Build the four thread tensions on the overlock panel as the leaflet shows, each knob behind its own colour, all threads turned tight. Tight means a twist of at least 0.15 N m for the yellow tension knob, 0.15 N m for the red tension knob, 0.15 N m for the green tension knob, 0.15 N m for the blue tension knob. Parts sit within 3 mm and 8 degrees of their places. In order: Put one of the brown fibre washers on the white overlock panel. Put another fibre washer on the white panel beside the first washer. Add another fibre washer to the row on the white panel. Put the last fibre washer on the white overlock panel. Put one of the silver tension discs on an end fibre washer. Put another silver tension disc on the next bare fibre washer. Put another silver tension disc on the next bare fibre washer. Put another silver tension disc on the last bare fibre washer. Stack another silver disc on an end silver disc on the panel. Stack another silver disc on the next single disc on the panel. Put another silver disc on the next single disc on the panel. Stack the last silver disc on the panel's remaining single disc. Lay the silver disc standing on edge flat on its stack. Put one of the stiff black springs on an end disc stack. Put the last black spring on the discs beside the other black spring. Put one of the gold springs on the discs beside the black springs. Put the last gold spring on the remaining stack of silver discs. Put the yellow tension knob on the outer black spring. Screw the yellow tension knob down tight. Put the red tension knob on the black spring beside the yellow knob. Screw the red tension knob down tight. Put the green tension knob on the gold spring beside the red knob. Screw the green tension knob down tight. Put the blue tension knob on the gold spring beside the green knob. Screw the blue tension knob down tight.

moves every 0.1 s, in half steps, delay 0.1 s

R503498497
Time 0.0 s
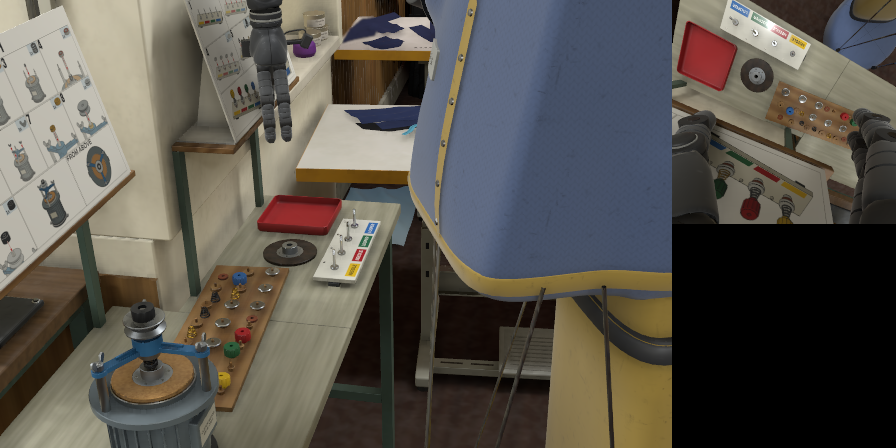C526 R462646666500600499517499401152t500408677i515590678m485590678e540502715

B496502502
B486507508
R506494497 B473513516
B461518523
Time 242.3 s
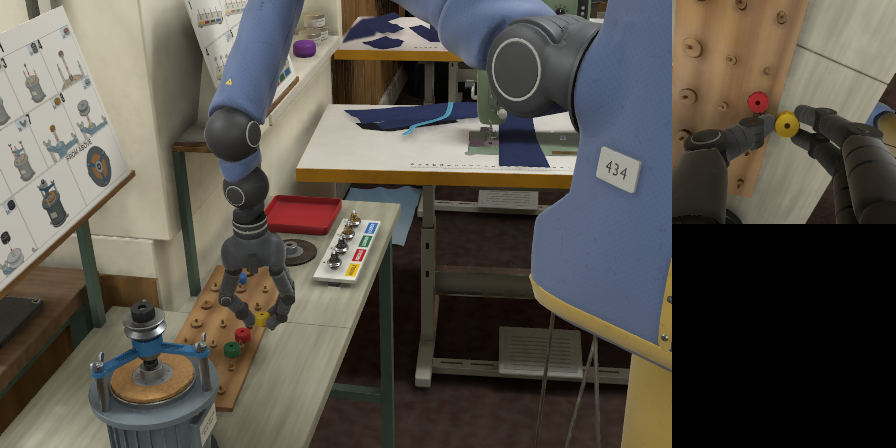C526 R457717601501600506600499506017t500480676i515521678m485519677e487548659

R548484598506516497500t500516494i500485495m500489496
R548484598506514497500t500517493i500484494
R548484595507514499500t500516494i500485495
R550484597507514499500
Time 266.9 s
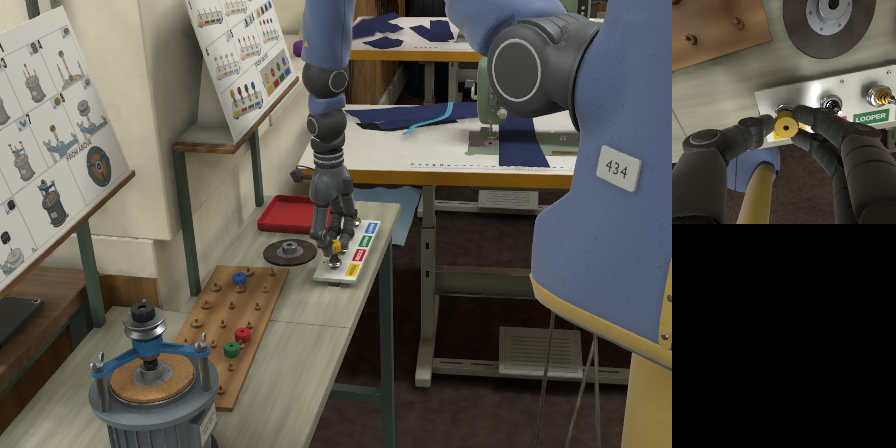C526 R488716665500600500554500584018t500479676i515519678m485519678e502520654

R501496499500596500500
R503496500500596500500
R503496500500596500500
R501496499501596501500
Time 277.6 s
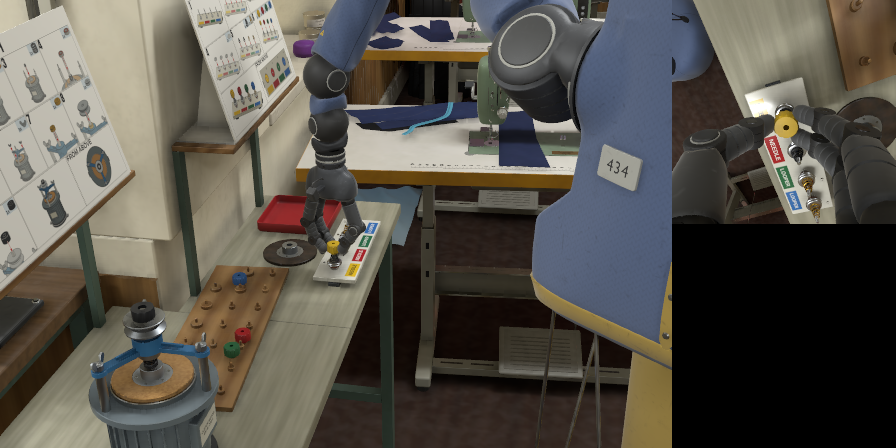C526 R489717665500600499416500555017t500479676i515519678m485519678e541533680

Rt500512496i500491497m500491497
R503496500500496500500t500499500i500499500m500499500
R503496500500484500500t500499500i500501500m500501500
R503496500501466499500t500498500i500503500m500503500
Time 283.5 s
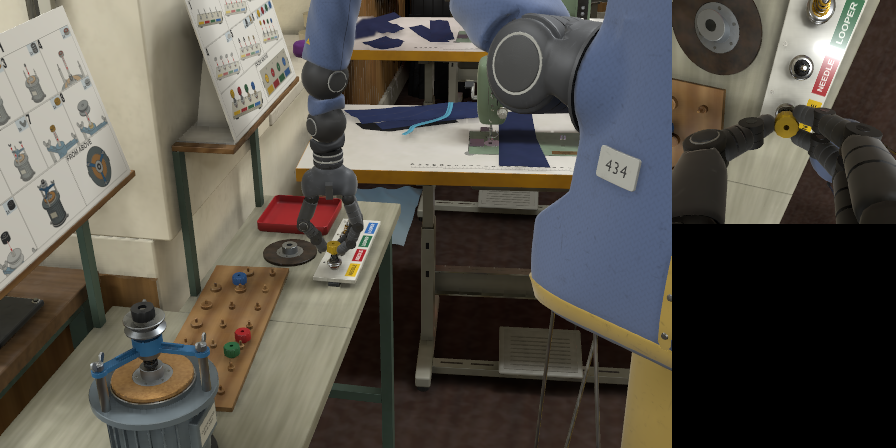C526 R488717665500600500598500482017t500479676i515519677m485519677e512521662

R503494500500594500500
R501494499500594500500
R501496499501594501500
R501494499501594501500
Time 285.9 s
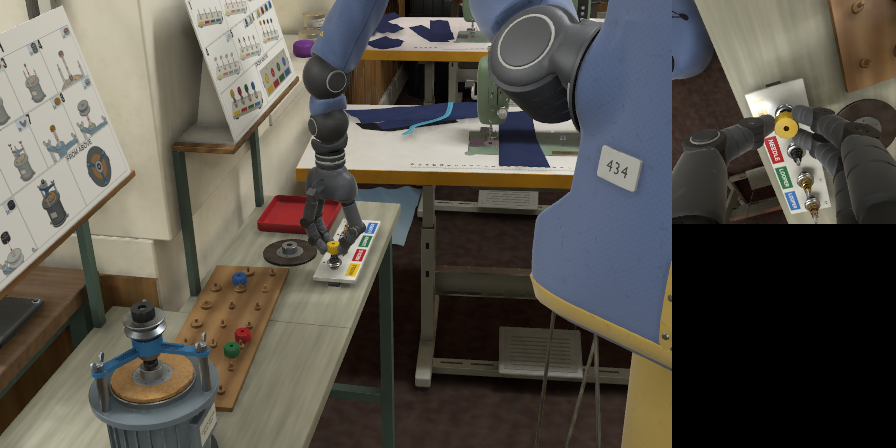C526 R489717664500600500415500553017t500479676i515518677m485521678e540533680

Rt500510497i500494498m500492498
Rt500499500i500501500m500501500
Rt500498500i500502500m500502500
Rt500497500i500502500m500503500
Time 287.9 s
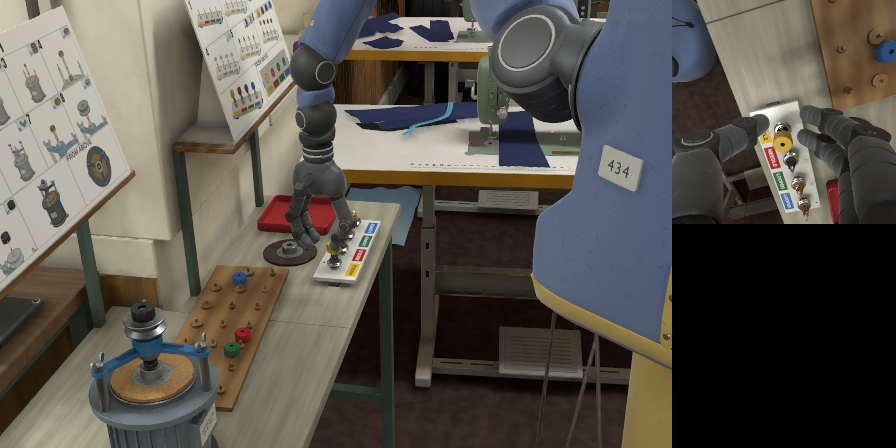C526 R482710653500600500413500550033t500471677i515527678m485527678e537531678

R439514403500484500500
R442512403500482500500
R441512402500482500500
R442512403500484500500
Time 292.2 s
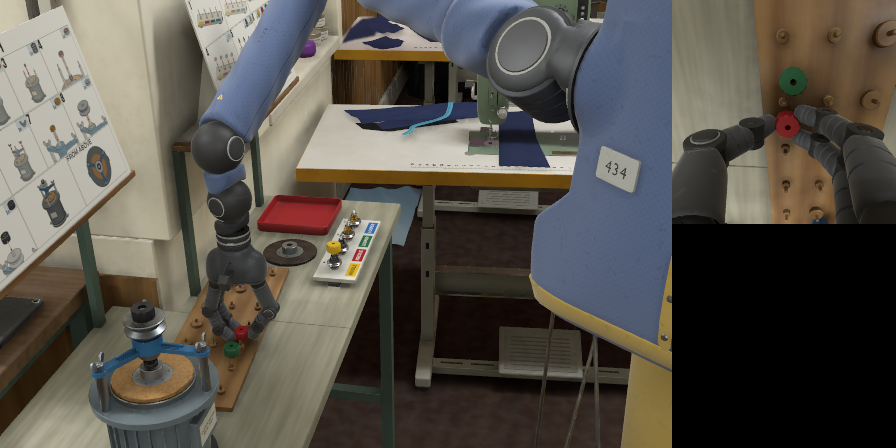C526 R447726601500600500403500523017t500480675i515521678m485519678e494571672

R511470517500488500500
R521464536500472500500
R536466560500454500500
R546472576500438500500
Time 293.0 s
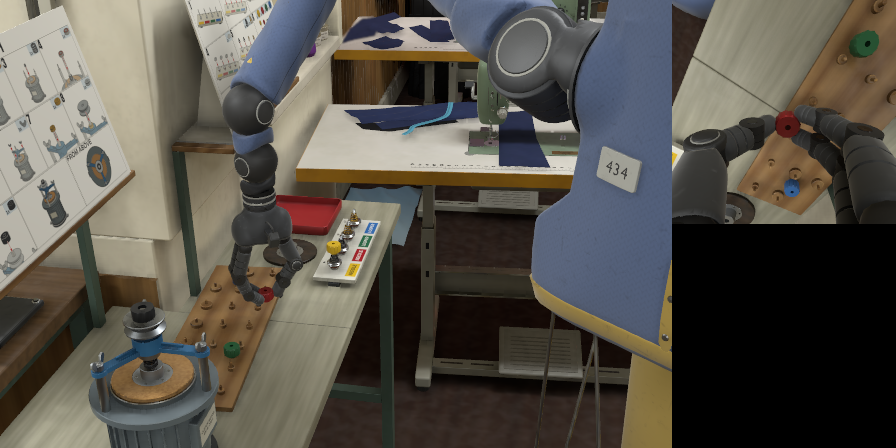C526 R459716622500600500407500463017t500480675i515521678m485519678e510549675

R535484558499430499500
R533482557499430499500
R533482557500428500500
R533482557500428500500
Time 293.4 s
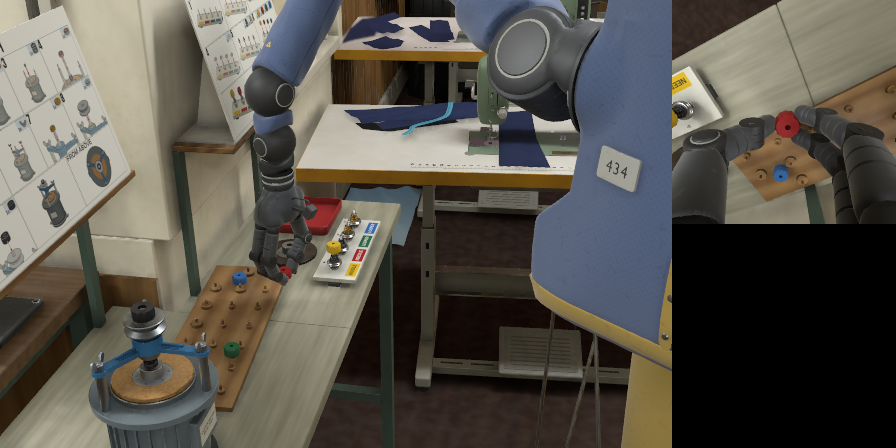C526 R467713637500600500446500416017t500480675i515521678m485519678e519534673

R532482556500428500500e524468493
R530482554500430500500
R532484556500430500500
R533484557500428500500
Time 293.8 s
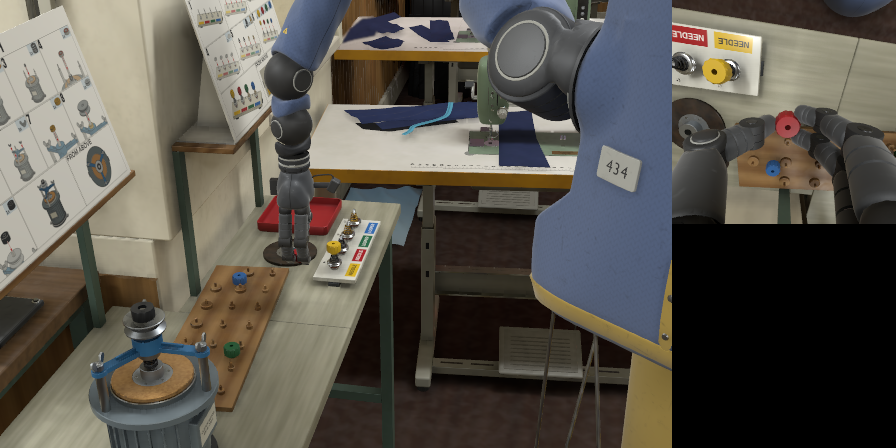C526 R473710648500600500491500400017t500480675i515521678m485519678e524528672

R535482558500428500500
R535482558500428500500
R537480561501428499500
R537480564501428499500
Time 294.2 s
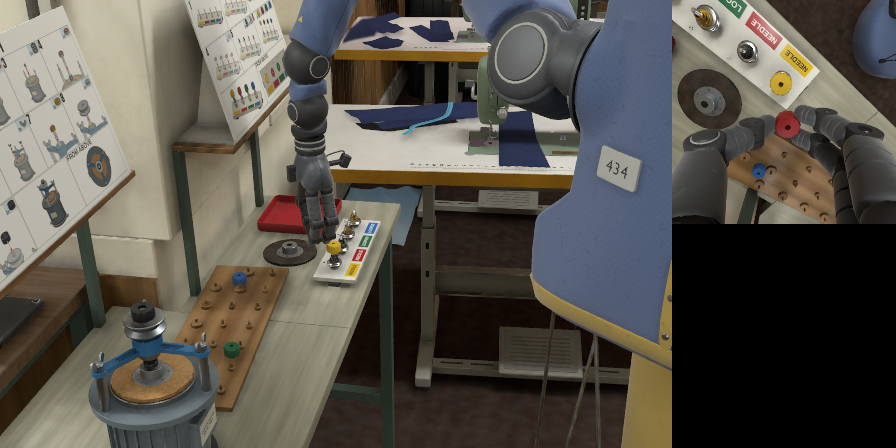C526 R480707661500600500545500411017t500480675i515521678m485519678e527519668

R540480570500428500500e510480490
R541486571500432500500
R532510556500444500500
R519536534500456500500
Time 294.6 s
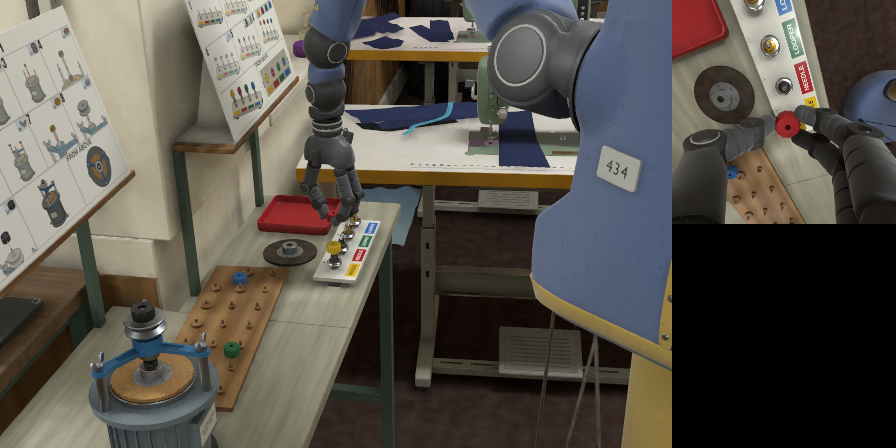C526 R489703677500600500585500447017t500480675i515521678m485519677e529513664

R508542514500472500500
R503532503500486500500
R501514499
hold
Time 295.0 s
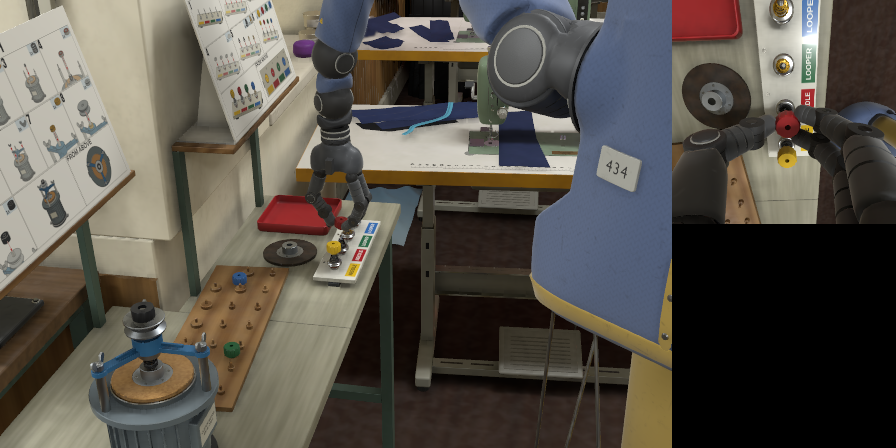C526 R491712682500600499595500469017t500480675i515521678m485519677e524519667

hold
hold
hold
hold
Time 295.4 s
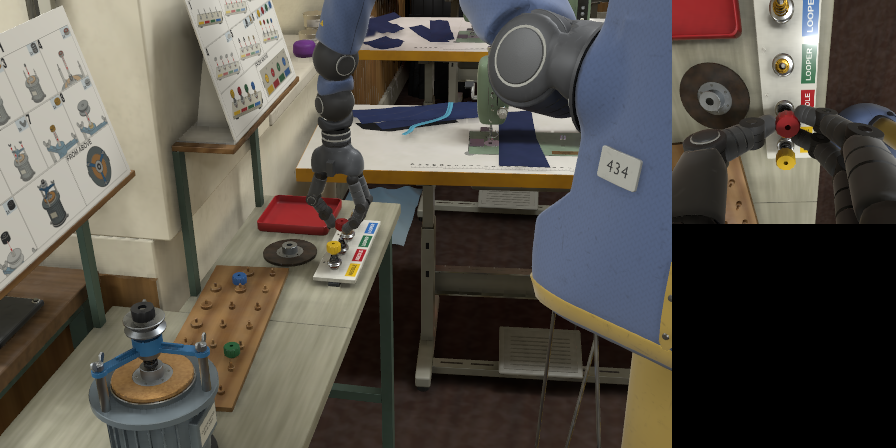C526 R492712681500600500595500469017t500480675i515521678m485519677e524519667

R500498497
R499498496
Rt500520492i500481493
hold
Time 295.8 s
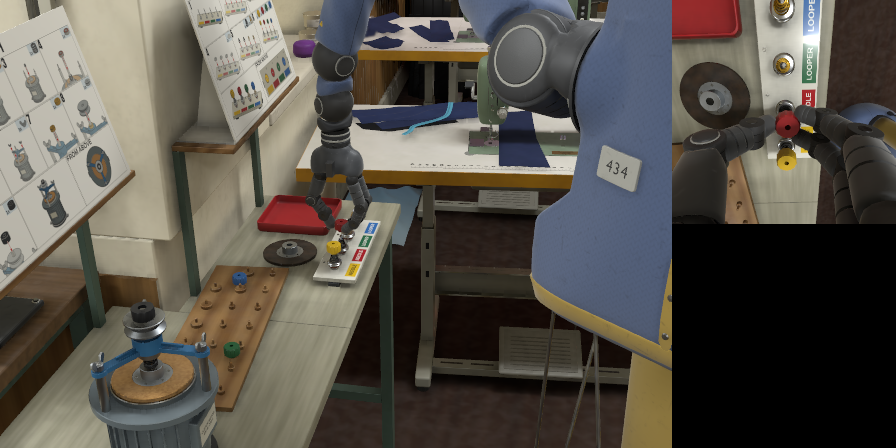C526 R491712681500600500595500469017t500480675i515521678m485519677e524519667

hold
R500502500
R499506501
R499508499
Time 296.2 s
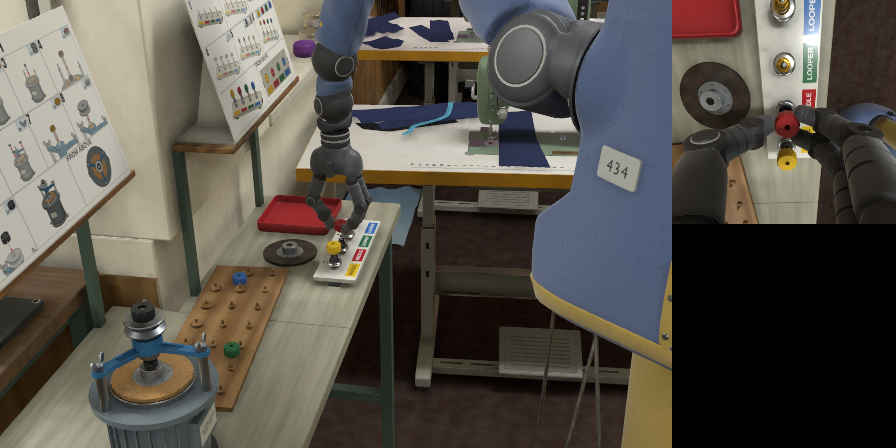C526 R491713681500600500595500469017t500480676i515520677m485519677e524520667

R500506497
R501506499
R501506499
R500508497
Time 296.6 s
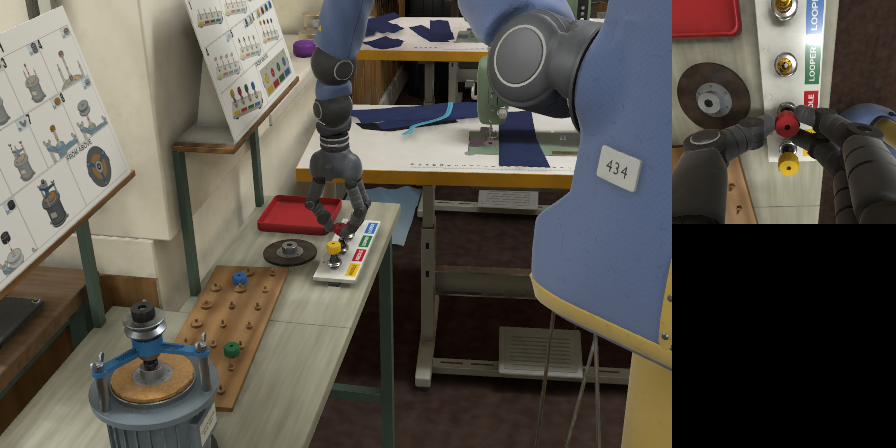C526 R491715682500600500595500468017t500480676i515520677m485519677e523522667

R500512497500506500500
R501510499501542501500
R501510499501580501500t500522490i500484494e524526527
R503510500500596500500e532530530
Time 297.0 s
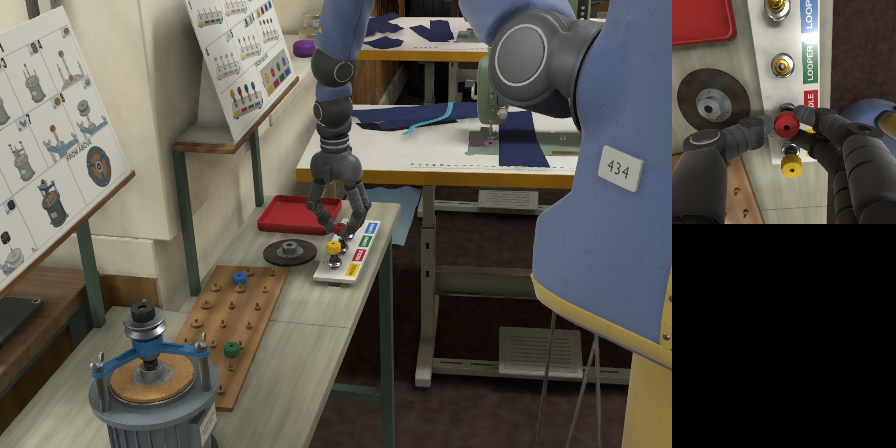C526 R491715682500600500590500456017t500480676i515520677m485518676e523523668

R503510500500600500500
R504510499500602500500
R503510497501600501500
R503510497501600501500e531532529
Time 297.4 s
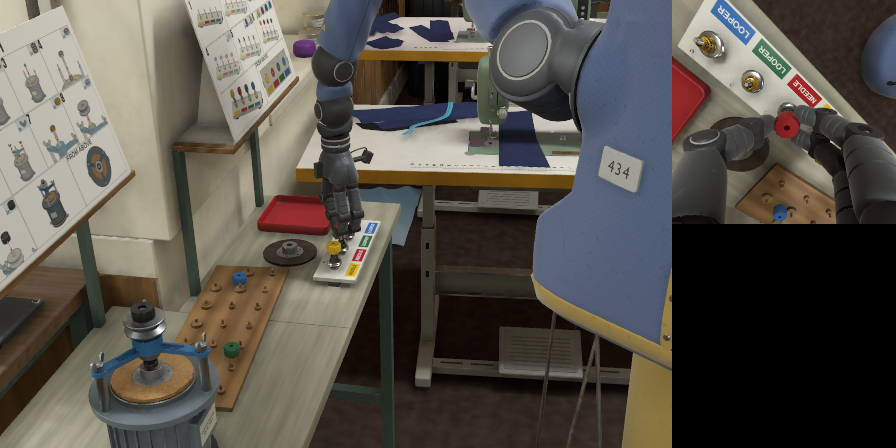C526 R492715683500600500527500404017t500480676i515520677m485519676e534526674

R503510497500602500500e531534529
R503510497500602500500e529534527
R504506499501600501500e532532524
R504502499501600501500
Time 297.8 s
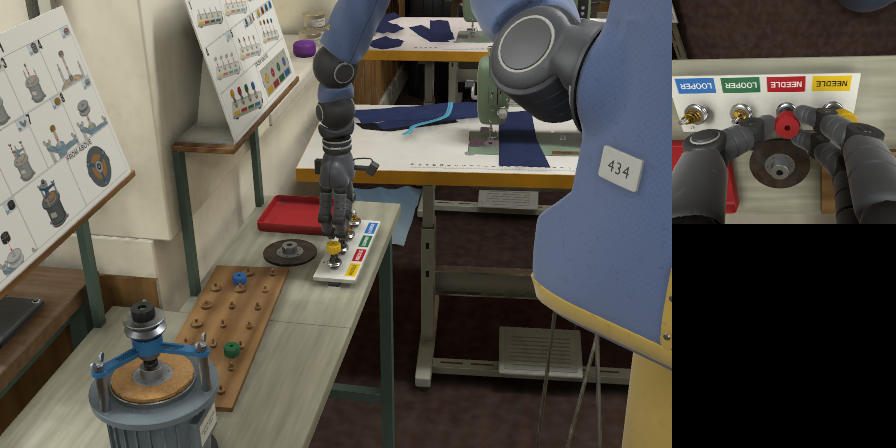C526 R492716682500600499452499412017t500480675i515521677m485519677e544531679

R503502497501602499500
R503502497501600499500e529532522
R503502497500598500500
R503502497500596500500
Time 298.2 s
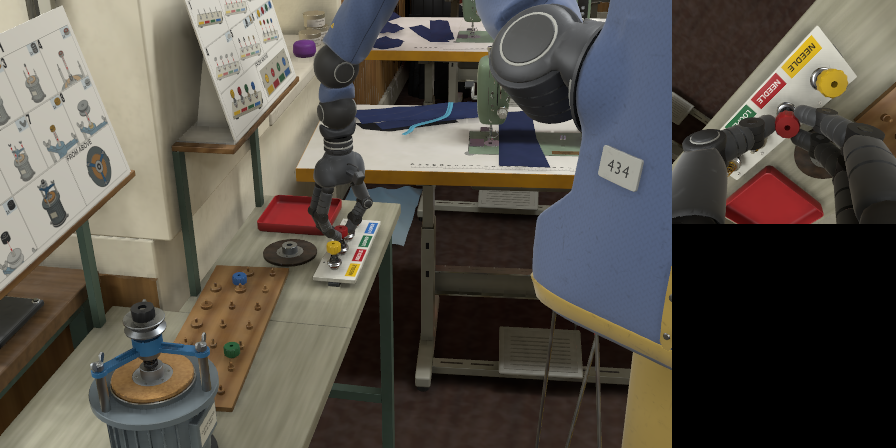C526 R493716682500600500408500461017t500480675i515521677m485519677e550534682

R501502496501596499500
R501502496501590499500e522536517
R501502496501556499500
R501502499
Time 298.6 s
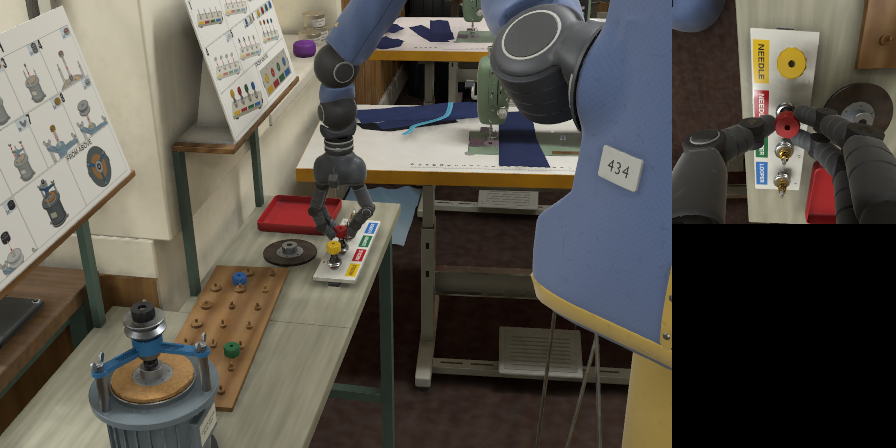C526 R493716681500600500407500536017t500480675i515521677m485519677e558540686

R501502499500502500500
hold
Rt500516493i500487496m500488496
Rt500506498i500496499m500496499
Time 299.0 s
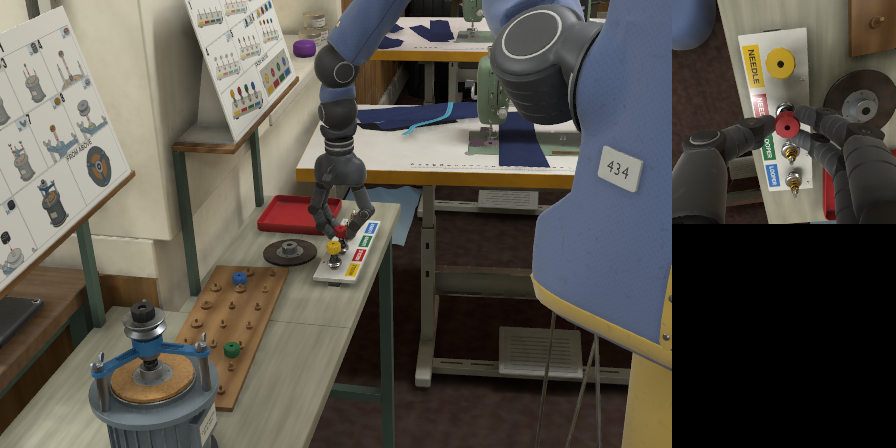C526 R493716681499600500408499539017t500480675i515521677m485519677e559540686

R500500500501496499500t500499500i500501500m500501500
R500498500501484499500t500498500i500502500m500502500
R500496500500468500500t500497500i500503500m500503500
R499496499500438500500t500497500i500503500m500504500
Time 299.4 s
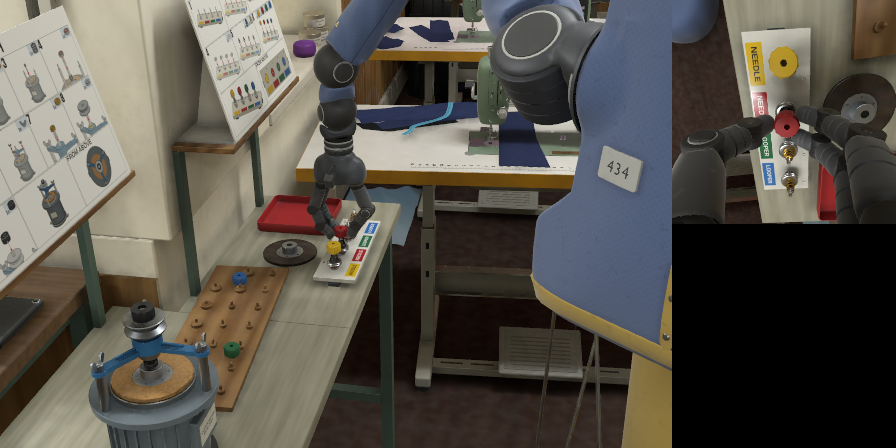C526 R493716681500600500405500531022t500477676i515523677m485520677e558540686

R500496500501412499500i500503500
R499496499500404500500e456484487
R499496499499402499500t500498500m500502500
R499496499500402500500m500502501e456488487
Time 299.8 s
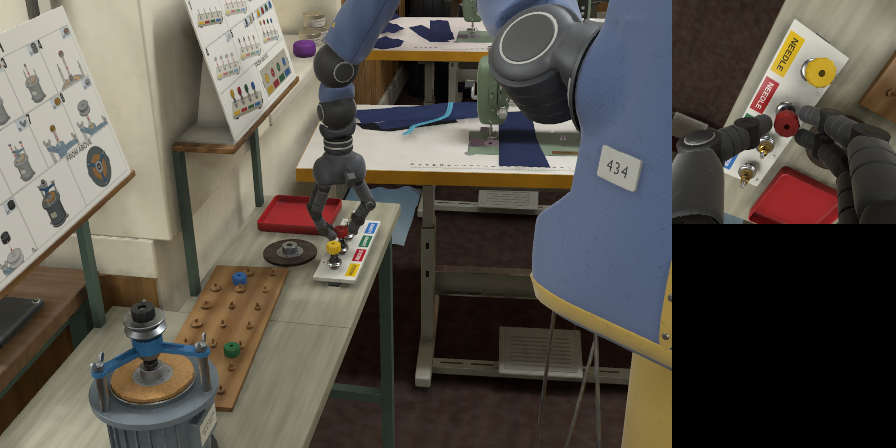C526 R493716682500600500406500466027t500475676i515526677m485524677e551535683

R499498499500400500500t500498501i500501501m500502501
R499498499500400500500t500498501m500502501
R499498499500402500500e456492484
R499496499500402500500
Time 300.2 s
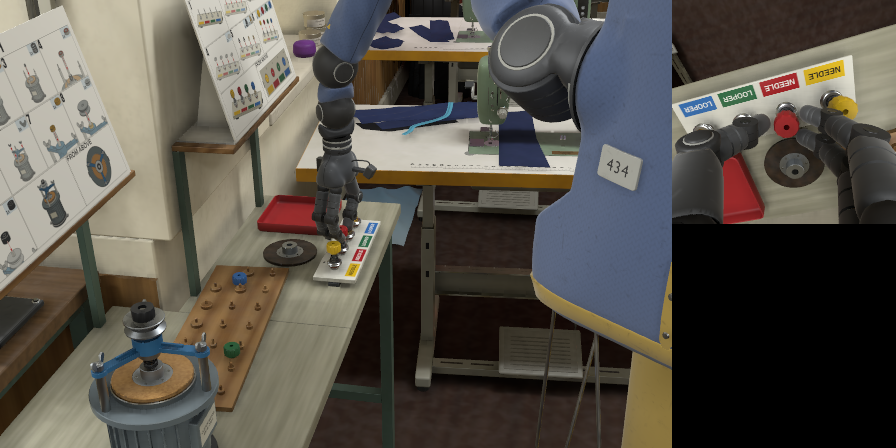C526 R492716682500600500456500410032t500472677i515527678m485526678e542530679

R500496497500402500500
R500498497500402500500e456494484
R499498496500402500500
R497496497500402500500
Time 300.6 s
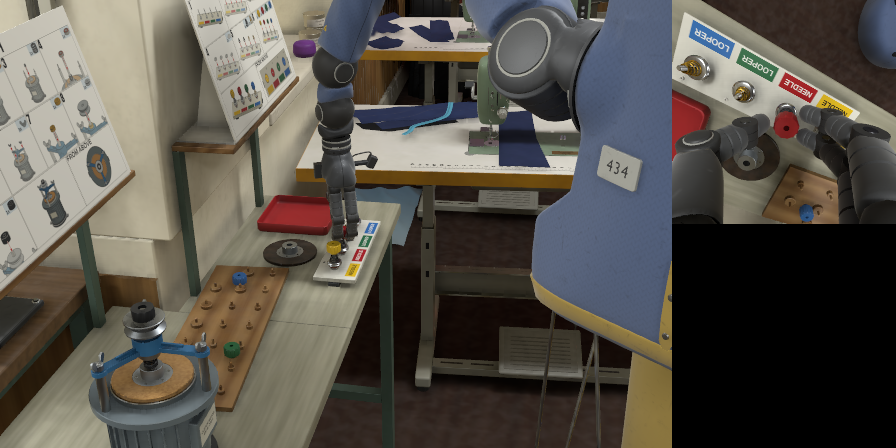C526 R492716682500600500530500405032t500472677i515527678m485526678e534526675

R499496496500400500500e458498482
R500498497500400500500
R501498496500402500500
R501498496500402500500
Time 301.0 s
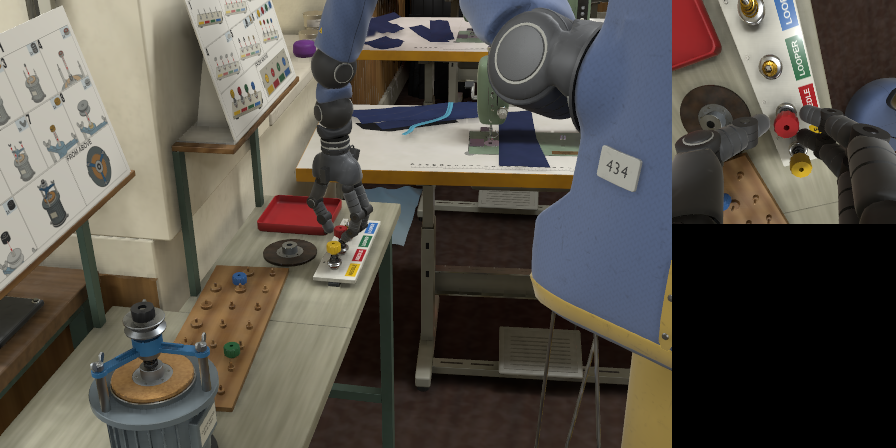C526 R491716681500600500592500460032t500472677i515527678m485526678e523523668

R501498496500402500500e462502484
R500496497500402500500
R501496499499402501500
R503498497500402500500
